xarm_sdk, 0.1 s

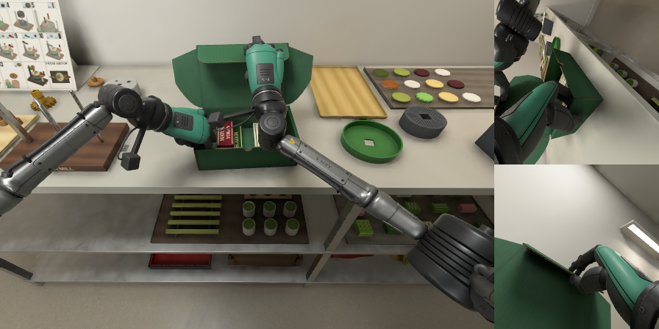R 685 -12 1058, 95 9 -30, 30 2 95, 3, tips 16 41 124, 26 58 127, 7 60 127, -10 43 56, -22 42 51. L 564 118 893, 47 3 -88, 0 100 3, 4, tips 13 -36 124, 23 -56 124, 5 -54 125, -10 -43 56, -22 -41 51. Base. Head 0 41. Camera 132 0 1303, 67 0 -74, 0 -100 0
right.set_servo_cartesian([684.6, -11.9, 1058.3, 107.4, -0.5, 95.1])
right.set_gripper_position(26)
right.move_thumb(15.8, 41.3, 123.7)
right.move_index(25.8, 58.3, 127.3)
right.move_middle(7.0, 60.1, 127.1)
right.move_ring(-10.1, 43.1, 55.9)
right.move_little(-21.8, 41.6, 50.6)
left.set_servo_cartesian([564.2, 118.3, 893.4, 177.9, 28.3, 179.2])
left.set_gripper_position(33)
left.move_thumb(12.9, -36.3, 123.6)
left.move_index(23.3, -55.7, 124.3)
left.move_middle(4.6, -54.3, 125.0)
left.move_ring(-9.9, -43.1, 56.1)
left.move_little(-21.7, -41.3, 50.8)
base.move(0.0, 0.0, 0.0)
head.move(0.0, 41.4)

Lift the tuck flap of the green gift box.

right.set_servo_cartesian([667.4, -9.9, 1061.5, 112.4, -0.5, 95.1])
right.set_gripper_position(0)
right.move_thumb(15.8, 40.2, 123.7)
right.move_index(25.8, 57.3, 127.3)
right.move_middle(7.0, 59.1, 127.1)
right.move_ring(-10.2, 43.3, 55.8)
right.move_little(-21.4, 41.6, 50.6)
left.set_servo_cartesian([564.5, 118.4, 892.7, 177.8, 28.2, 179.0])
left.set_gripper_position(0)
left.move_thumb(15.9, -63.3, 111.6)
left.move_index(21.1, -44.8, 119.9)
left.move_middle(5.0, -37.1, 114.9)
left.move_ring(-10.0, -43.4, 56.0)
left.move_little(-21.3, -41.3, 50.8)
base.move(0.0, 0.1, 0.0)
